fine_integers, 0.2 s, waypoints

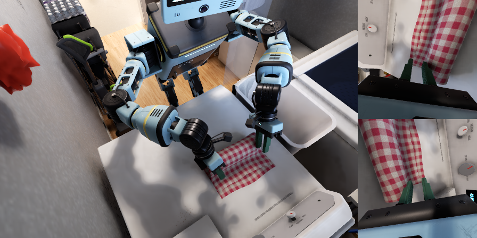R 694 -251 79, 48 21 -85, 87 -1 49, 24. L 695 -57 82, 48 -21 -85, -87 1 -49, 24. Base. Camera 820 -438 776, -48 21 -85, 49 87 -6
69435,-25087,7940,19618,20526,7391,2411,69541,-5745,8177,-19371,20648,-7372,2420,0,0,0

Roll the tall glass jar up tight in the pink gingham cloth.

67798,-24548,10235,19517,20349,7314,3011,67692,-4173,11183,-19416,20694,-7269,3620,-15,8,1
